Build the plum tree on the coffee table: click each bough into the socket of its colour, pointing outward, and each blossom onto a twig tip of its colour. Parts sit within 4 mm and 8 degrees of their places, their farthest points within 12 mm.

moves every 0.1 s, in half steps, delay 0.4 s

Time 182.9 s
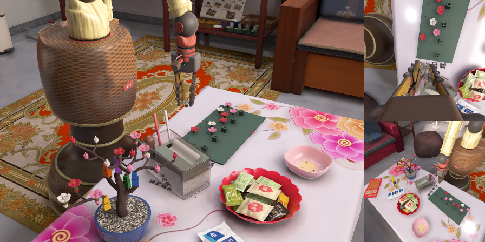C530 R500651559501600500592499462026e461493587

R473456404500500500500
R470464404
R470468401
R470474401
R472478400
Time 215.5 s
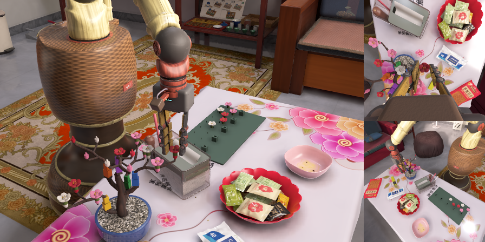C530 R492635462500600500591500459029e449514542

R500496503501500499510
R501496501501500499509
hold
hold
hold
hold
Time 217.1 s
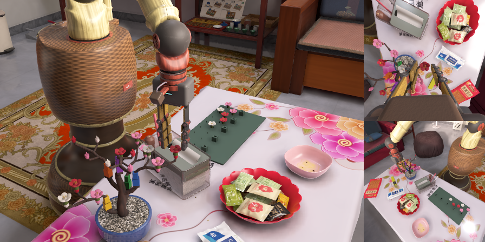C530 R492631463500600500591500458038e449512543

R538514604501520501500
R537516606503520500500
R538518604501520499500
R537520603500520500500
R537518603500520500500
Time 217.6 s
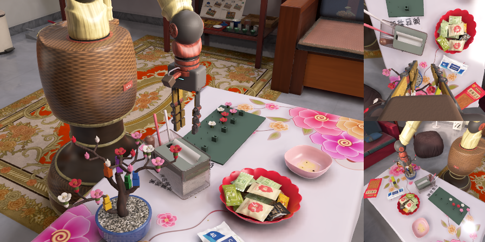C530 R501632486500600499583500444038e453503554

R538520604503522500500
R537522603503522500500
R537524603500520500500
R538522601500520500500
R538522601501520499500
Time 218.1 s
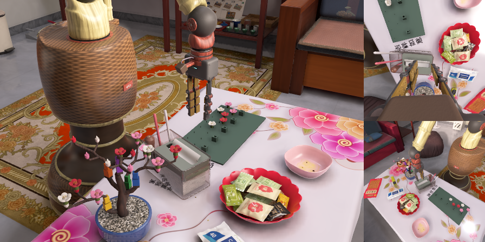C530 R512637514500600499570499429038e459497568

R537526600501520499500
R535528601503520500500
R535528601503520500500
R537528600500520500500
R535530599500520500500
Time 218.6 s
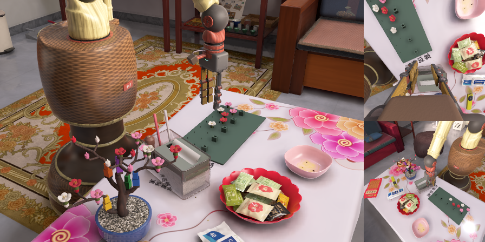C530 R523643542500600499555499416038e467496580

R535532599501520499500
R535534596501520499500
R535536596501520499500
R537540594501520499500
R535542593501520499500
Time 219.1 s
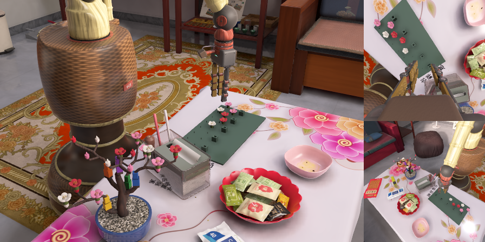C530 R534651570499600499538499407038e476499594

R534546591501520499500
R534548591501520499500
R532556587501520499500
R531566580501520499500
R525574569501520499500
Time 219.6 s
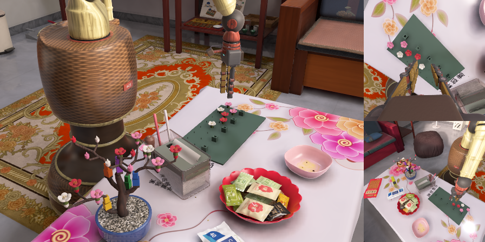C530 R544662596499600499519499402038e486506607

R519580552501520499500
R512574531501516499500
R504556513
R501532501501504496500
R499514499
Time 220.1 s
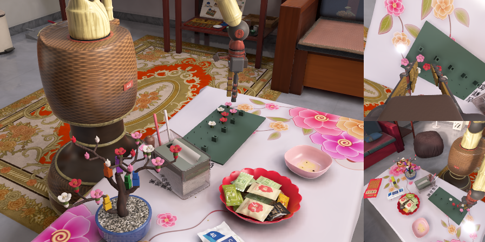C530 R552679618499600499500499400038e497521620

R499504499501500499500
hold
hold
hold
hold
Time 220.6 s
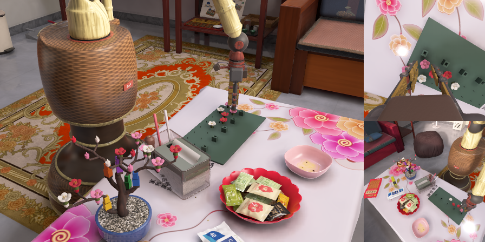C530 R553690621500600500494500400038e501531623

R500500497
R499500496
hold
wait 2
R499508499
R500516497
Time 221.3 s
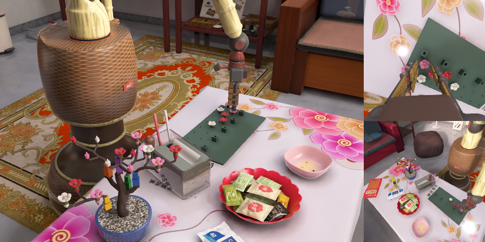C530 R553690621500600500494500400038e501531622

R500524497
R500528497
R499526499
R497518500
hold
hold
